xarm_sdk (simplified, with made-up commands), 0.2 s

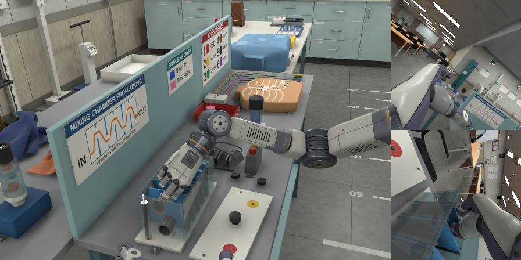R 676 -221 109, 61 -4 -79, 12 99 3, 0, tips 16 40 124, 23 54 125, 7 52 125, -10 38 59, -22 41 51. L 563 233 368, 35 -94 -3, -90 -32 -31, 96, tips 15 12 123, 21 -106 124, 4 -106 125, -13 -107 122, -28 -104 102. Base. Camera 501 525 674, 11 -89 -45, -99 -10 -4
right.set_servo_cartesian([675.9, -221.1, 108.8, 177.6, 37.9, 171.9])
right.set_gripper_position(0)
right.move_thumb(15.7, 39.8, 123.8)
right.move_index(23.2, 53.7, 125.3)
right.move_middle(6.6, 52.3, 125.0)
right.move_ring(-10.0, 37.6, 58.6)
right.move_little(-21.8, 41.5, 51.1)
left.set_servo_cartesian([562.9, 233.4, 367.8, -96.4, -71.9, -153.5])
left.set_gripper_position(850)
left.move_thumb(15.0, 12.0, 123.1)
left.move_index(21.1, -105.6, 124.2)
left.move_middle(4.0, -106.2, 125.3)
left.move_ring(-12.6, -106.9, 121.5)
left.move_little(-28.1, -104.4, 102.2)
base.move(0.0, 0.0, 0.0)

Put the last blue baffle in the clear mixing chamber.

right.set_servo_cartesian([676.8, -221.6, 109.2, 177.6, 37.8, 171.9])
right.move_thumb(15.7, 42.2, 122.8)
right.move_index(22.6, 52.7, 124.8)
right.move_middle(6.9, 50.7, 124.0)
right.move_ring(-10.1, 37.6, 58.8)
right.move_little(-21.1, 40.6, 51.6)
left.set_servo_cartesian([563.2, 233.4, 367.6, -96.4, -71.9, -153.5])
base.move(0.0, -0.1, 0.0)
